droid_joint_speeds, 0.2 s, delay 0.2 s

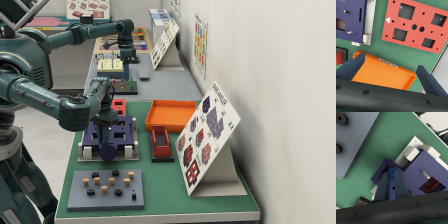R joints 80 43 -88 125 80 -90 32, 352 -129 71, 1 1 -100, -77 64 0, 11. L joints 92 62 -77 105 94 -103 44, 440 308 197, 1 -1 -100, -2 100 -1, 110. Torso joints 426. Base. Camera 427 -1732 763, 9 94 -34, 100 -9 2

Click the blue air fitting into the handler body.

[-0.02, 0.00, -0.01, -0.01, -0.02, 0.01, -0.01, 0.76, 0.00, 0.00, 0.00, 0.00, 0.00, 0.00, 0.00, 0.00, 0.000, 0.000, 0.000, 0.00]
